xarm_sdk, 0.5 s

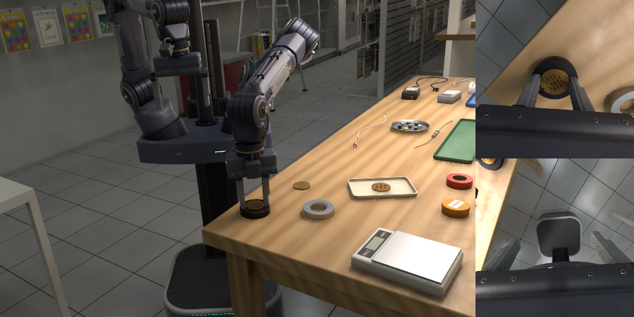R 445 9 236, 0 0 -100, 0 -100 0, 110. L 608 174 28, 1 0 -100, -13 99 0, 44. Camera 1509 205 495, -93 -6 -37, -3 100 -9
right.set_servo_cartesian([445.3, 8.7, 236.3, 179.9, 0.1, 0.1])
right.set_gripper_position(850)
left.set_servo_cartesian([608.2, 174.0, 28.1, 180.0, 0.6, -172.4])
left.set_gripper_position(340)

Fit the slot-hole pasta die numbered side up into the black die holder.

right.set_servo_cartesian([445.5, 8.8, 236.3, 180.0, 0.0, 0.1])
left.set_servo_cartesian([606.9, 174.1, 48.7, 179.9, 0.7, -172.4])
left.set_gripper_position(456)
